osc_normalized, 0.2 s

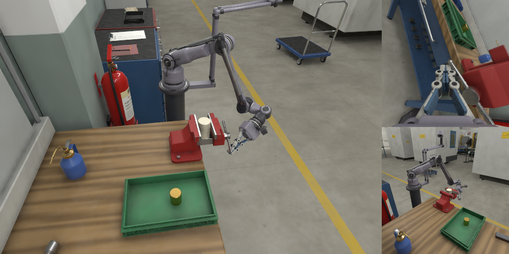R 473 199 831, 53 -76 -38, -32 -59 74, 0. Camera 1154 -77 1555, -76 11 -64, 15 99 0

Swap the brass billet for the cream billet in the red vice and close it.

[0.056, -0.001, 0.216, 0.004, 0.007, 0.000, 1.00]
